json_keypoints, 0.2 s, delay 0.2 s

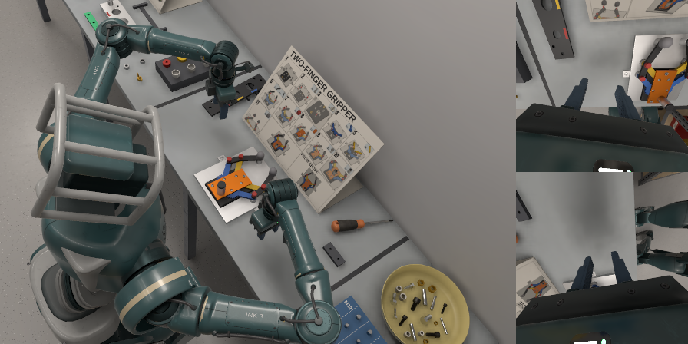R 381 -160 906, 0 0 -100, -100 0 0, 34. L 469 231 951, 0 0 -100, -26 -97 0, 50. Base. Camera -41 -488 1995, 39 38 -84, 82 -55 13
{"right": {"points": [381.7, -160.1, 1026.0, 408.5, -159.8, 906.0, 354.4, -160.0, 906.1]}, "left": {"points": [469.1, 231.0, 1071.4, 459.8, 197.3, 951.3, 477.9, 265.2, 951.4]}, "base": [0.0, 0.0, 0.000]}

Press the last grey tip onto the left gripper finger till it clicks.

{"done": true}
